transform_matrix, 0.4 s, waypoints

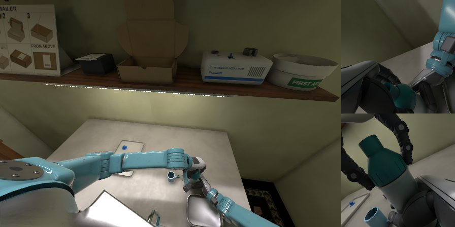R 366 80 847, -25 93 -27, 97 26 -1, 0, tips 16 37 121, 22 56 122, 5 45 120. L 377 38 932, -1 0 -100, -80 60 0, 45, tips 16 -16 124, 22 -76 125, 4 -75 125. Base. Camera 106 38 1514, 69 34 -64, 44 -90 0
right matrix: -0.058 0.966 -0.251 0.366 0.266 0.258 0.929 0.080 0.962 -0.013 -0.272 0.847; gripper: 0.000; thumb: 0.016 0.037 0.121; index: 0.022 0.056 0.122; middle: 0.005 0.045 0.120
left matrix: -0.600 -0.800 -0.007 0.377 -0.800 0.600 -0.005 0.038 0.008 0.002 -1.000 0.932; gripper: 0.045; thumb: 0.016 -0.016 0.124; index: 0.022 -0.076 0.125; middle: 0.004 -0.075 0.125
base: 0.000 0.000 0.000

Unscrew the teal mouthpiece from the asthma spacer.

right matrix: -0.056 0.967 -0.248 0.367 0.274 0.254 0.928 0.078 0.960 -0.016 -0.280 0.848; thumb: 0.019 0.062 0.111; index: 0.020 0.043 0.118; middle: 0.005 0.041 0.118
left matrix: 0.266 -0.964 -0.004 0.377 -0.964 -0.266 -0.003 0.038 0.002 0.004 -1.000 0.934; gripper: 0.030; thumb: 0.018 -0.044 0.117; index: 0.021 -0.057 0.121; middle: 0.005 -0.064 0.122
